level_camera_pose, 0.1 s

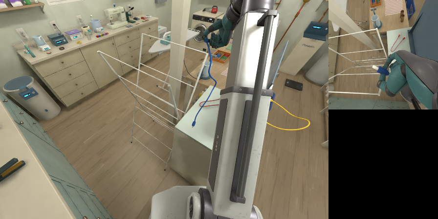R 163 218 574, -79 59 19, 61 67 43, 0, tips 17 36 104, 21 60 103, 7 32 69, -8 28 62, -17 31 55. Base. Head 0 49. Camera 1682, 0 75 66, 100 0 0
R541554393421559519561567543000t500500500i500500500m500500500r500500500l500500500 B500500500 E500500

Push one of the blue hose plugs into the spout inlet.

Rt502509496i500490493r500500499l501500502 E500499
